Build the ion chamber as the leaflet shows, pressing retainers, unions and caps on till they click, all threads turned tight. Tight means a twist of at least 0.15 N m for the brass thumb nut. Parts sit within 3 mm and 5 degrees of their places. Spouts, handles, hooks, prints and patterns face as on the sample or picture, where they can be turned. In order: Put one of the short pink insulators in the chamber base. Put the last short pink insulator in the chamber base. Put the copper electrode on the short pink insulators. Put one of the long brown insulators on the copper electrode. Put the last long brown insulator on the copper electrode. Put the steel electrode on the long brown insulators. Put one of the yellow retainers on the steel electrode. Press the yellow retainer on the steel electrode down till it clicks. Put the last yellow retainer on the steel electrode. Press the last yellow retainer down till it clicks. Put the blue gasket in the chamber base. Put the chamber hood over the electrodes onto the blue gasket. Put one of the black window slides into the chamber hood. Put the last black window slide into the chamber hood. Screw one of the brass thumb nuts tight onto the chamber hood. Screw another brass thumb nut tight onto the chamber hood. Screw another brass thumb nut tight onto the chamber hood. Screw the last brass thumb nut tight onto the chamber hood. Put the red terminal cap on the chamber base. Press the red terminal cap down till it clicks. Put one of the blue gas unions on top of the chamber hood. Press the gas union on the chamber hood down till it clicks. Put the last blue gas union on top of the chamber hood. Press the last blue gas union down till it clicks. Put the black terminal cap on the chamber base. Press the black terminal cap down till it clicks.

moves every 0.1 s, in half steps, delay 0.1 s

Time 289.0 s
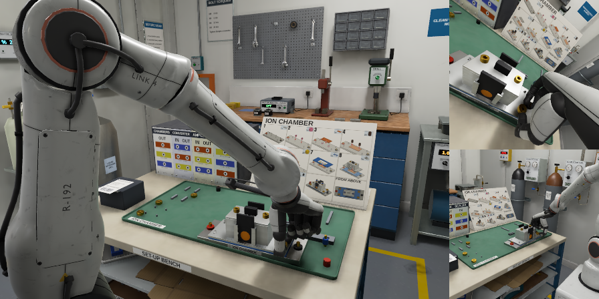C515 R533613426500600500551500586014t523541656i525590656m509562605r486557594l470555585e452492343

R485500480t501503499
R517498469
R531500476501496502500
R517500499500486500500
R497500514500478500500
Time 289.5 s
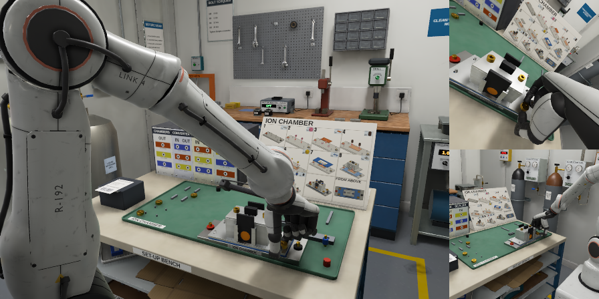C515 R532613423500600501550499587011t525544654i524592658m509562605r486557594l470555585e451492341

R492498512500474500500i500497499
R497500503500474500500i500499499
R500502500502474499500
R500504500501478502500
R500502500501488502500
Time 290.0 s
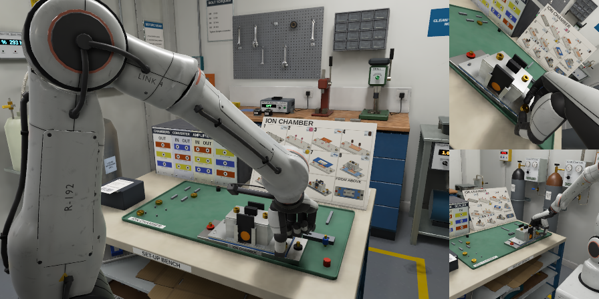C515 R531613425501600501529499596010t525544655i525589656m509562605r486557594l470555585e455492344

Rt500499500
Ri500500501
R499500498
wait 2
R501500502
R502500504t500503500i500497500
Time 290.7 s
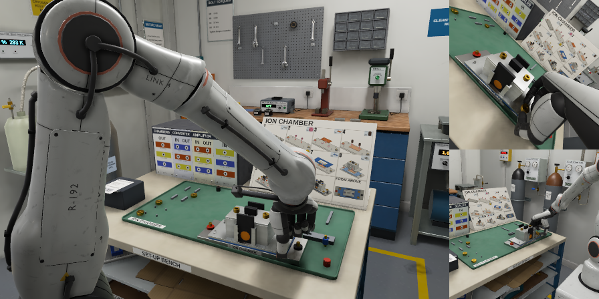C515 R531613425500600501524499597011t525543655i525589657m509562605r486557594l470555585e457493344

Rt500502500i500495500
Rt500501500i500495500
Ri501495500
Ri500499499
Rt500508497i501495497m500500498r500500498l500501498
Rt501514494i502490494m500500495r500500496l501500496
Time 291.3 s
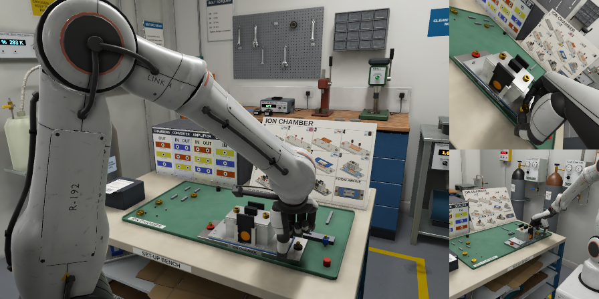C515 R532613425500600501524499597009t525543655i525585657m509562605r486557594l470555585e457493345

R500500500t502517493i503486493r500500496l501501496
Rm500500495r500500496l501501496
R502498499500510500500t501516494i502487494m500500496r500500496l501501496
R502498499500522500500m500500496r500500496
R502498499499528498500m500500496r500501496l500501497
